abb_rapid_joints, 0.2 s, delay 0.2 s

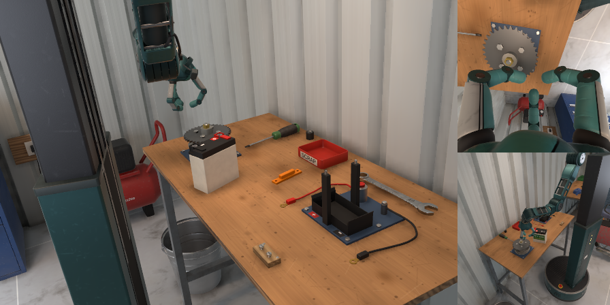R joints -95 27 76 -41 -107 -91, 115 442 174, 0 0 -100, -100 9 0, 30, tips 0 -23 136, 20 12 136, -20 12 136. Torso joints 830. Base. Camera 81 -804 573, 11 90 -41, 98 -17 -11
MoveAbsJ [-94.6,27.4,76.2,-41.4,-106.8,-91.5], vmax, fine, tool0;
g_MoveTo 30.1;
Set_thumb [0.0,-23.3,136.3];
Set_index [20.2,11.7,136.0];
Set_middle [-20.2,11.7,136.0];
Set_torso [829.7];
Set_base [0.0,0.0,0.0];

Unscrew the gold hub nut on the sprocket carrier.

MoveAbsJ [-94.7,27.4,76.1,-41.5,-106.9,-91.4], vmax, fine, tool0;
g_MoveTo 30.3;
Set_thumb [0.0,-23.3,136.8];
Set_index [20.2,11.7,135.7];
Set_middle [-20.2,11.7,135.7];
Set_base [80.0,3.0,4.3];
